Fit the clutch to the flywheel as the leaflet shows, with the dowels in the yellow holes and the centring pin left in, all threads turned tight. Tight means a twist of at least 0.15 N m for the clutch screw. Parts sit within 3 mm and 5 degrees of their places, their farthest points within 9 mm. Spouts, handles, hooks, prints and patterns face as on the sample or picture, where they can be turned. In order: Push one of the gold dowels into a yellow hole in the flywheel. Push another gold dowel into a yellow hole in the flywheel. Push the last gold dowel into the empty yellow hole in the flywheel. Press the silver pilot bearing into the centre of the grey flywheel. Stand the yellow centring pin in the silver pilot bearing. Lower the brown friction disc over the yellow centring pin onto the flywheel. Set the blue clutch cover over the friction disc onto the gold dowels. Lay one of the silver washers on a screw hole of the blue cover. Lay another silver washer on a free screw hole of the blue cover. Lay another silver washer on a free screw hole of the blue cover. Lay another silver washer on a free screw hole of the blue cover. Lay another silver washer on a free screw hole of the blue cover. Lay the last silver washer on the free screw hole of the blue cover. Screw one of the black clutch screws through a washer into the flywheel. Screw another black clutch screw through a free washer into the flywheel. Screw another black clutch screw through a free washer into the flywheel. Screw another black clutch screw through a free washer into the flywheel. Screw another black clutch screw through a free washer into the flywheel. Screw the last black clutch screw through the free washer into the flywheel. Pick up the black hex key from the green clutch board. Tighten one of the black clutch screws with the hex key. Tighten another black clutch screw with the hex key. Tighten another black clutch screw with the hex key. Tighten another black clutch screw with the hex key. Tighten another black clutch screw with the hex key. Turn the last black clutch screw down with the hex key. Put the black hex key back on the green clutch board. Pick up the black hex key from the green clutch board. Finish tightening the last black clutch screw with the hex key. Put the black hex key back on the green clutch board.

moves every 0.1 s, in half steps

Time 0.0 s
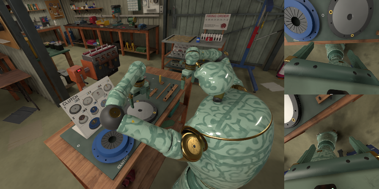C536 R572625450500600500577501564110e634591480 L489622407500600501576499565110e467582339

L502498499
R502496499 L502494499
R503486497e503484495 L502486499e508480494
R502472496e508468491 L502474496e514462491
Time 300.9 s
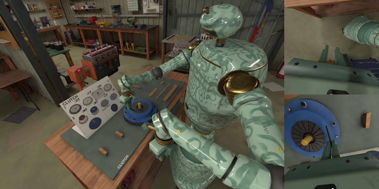C536 R466655431501600500444501417005e520612476 L512633328499600501578500562021e567581280

R490512522503484503500
R495522512501490502500
R500528503
R500520500
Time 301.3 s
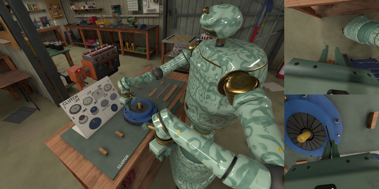C536 R465660434501600501449501414005e521613477 L512633328499600501578500562021e567581280

hold
hold
hold
hold
R495504504492502496500
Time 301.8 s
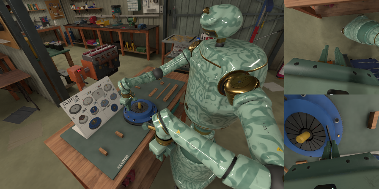C536 R465660434501600500449500414005e521613477 L512633328499600501578500562021e567581280

R488510507485502492500
R491512508488502492500
R495510504495500497500
R500506500
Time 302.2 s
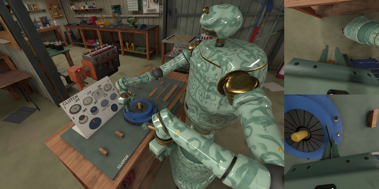C536 R463663435505600493448497414005e521613477 L512633328499600501578500562021e567581280

R500504500500500500500
R501506502
R501506502
hold
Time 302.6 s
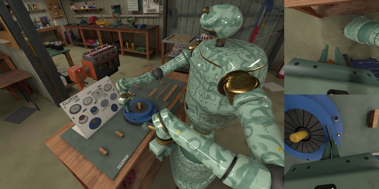C536 R463664435505600493448497414005e521613477 L512633328499600501578500562021e567581280

hold
R501500504500486500500
R504498507500476500500
R503496503500492500500
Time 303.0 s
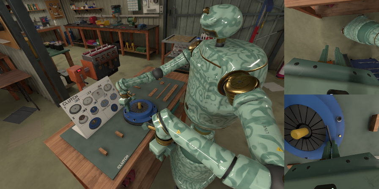C536 R464664436506600493457496410005e521613477 L512633328499600501578500562021e567581280

R500498497500512500500
R498500494500522500500
R498500494500524500500
R498500494500520500500
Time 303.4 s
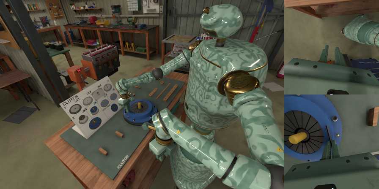C536 R463664435505600492445497417005e521613476 L512633328499600501578500562021e567581280

R497500497500512500500
R499500498500506500500
hold
hold
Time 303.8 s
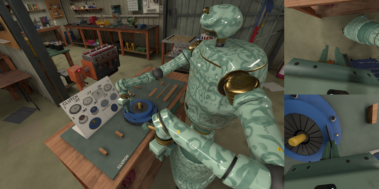C536 R463664434505600493440497420005e521613476 L512633328499600501578500562021e567581280

R497500497498516501500
R495502494498532501500
R494502492500538500500
R491502492500540500500
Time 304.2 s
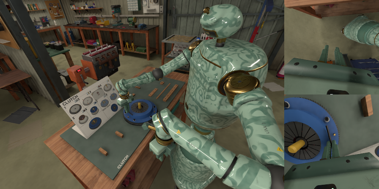C536 R461664433503600492424497435005e521613475 L512633328499600501578500562021e567581280

R491500492500540500500
R490500495500540500500
R490500495498540501500
R489500496498540501500
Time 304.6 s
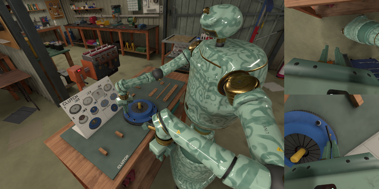C536 R459664432500600491409496460005e521613474 L512633328499600501578500562021e567581280

R489502496500540500500
R489502496500538500500
R493500498500526500500
hold
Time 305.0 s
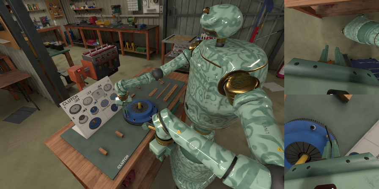C536 R458665431498600491402496479005e521612472 L512633328499600501578500562021e567581280

hold
hold
R503500500500490500500
R507500502500478500500
R507498502500484500500
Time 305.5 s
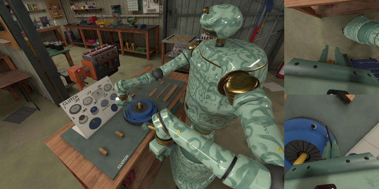C536 R458665431498600491404496473005e521612473 L512633328499600501578500562021e567581280

R504496502500492500500
R501494502
R501488502
R503478503500498500500
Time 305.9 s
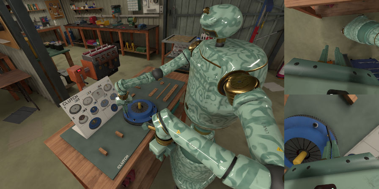C536 R458664431499600491405496468005e521612473 L512633328499600501578500562021e567581280

R502468506500496500500
R507468515503488500500
R513472525503480500500
R521478534503474500500e506512529
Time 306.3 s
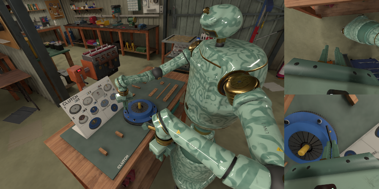C536 R460657434499600492409496459005e521612477 L512633328499600501578500562021e567581280

R524482540504468499500
R523488543504466499500
R522492542504466499500
R522494542504466499500
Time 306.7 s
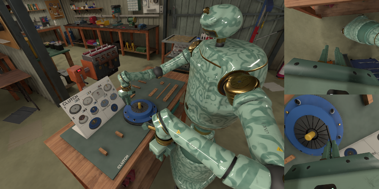C536 R465654443501600495422498438005e523614485 L512633328499600501578500562021e567581280

R522494542503468500500
R522494542503468500500
R523494543503466500500
R522496542503466500500
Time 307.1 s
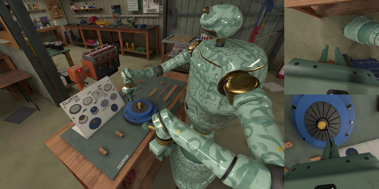C536 R469653451501600497438499422005e526616494 L512633328499600501578500562021e567581280

R522500542503468500500
R520504543504468502500
R519510539504470502500
R516516531503476500500e517506530
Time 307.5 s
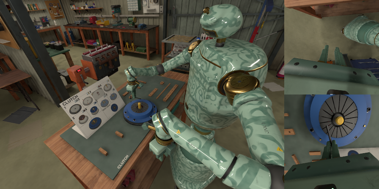C536 R475654462501600501462501408005e530618502 L512633328499600501578500562021e567581280

R511520522500482500500e517508523
R507526512500490500500
R504530505
R501518502
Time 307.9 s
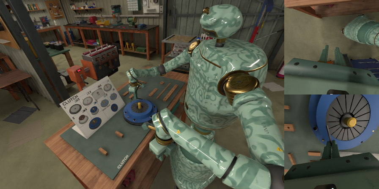C536 R476659465501600501470501405005e533620504 L512633328499600501578500562021e567581280

R500504500
hold
hold
R494506502492498494500
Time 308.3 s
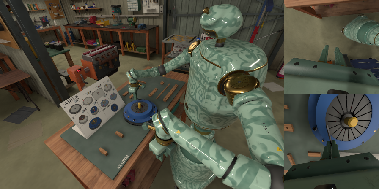C536 R476660465501600500470501405005e533621504 L512633328499600501578500562021e567581280

R487510506487498488500
R490510506489498491500
R495510504495500497500
R498508501499500498500
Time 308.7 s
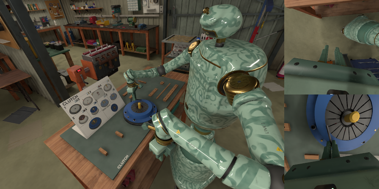C536 R474663466508599494471496404005e533621503 L512633328499600501578500562021e567581280

R500504500
R500504500
R501506502
R503506500
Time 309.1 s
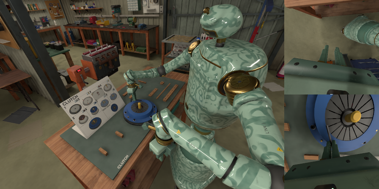C536 R474664466508600494471496404005e533621502 L512633328499600501578500562021e567581280

hold
hold
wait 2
R499500496500514500500
R498500491500530500500
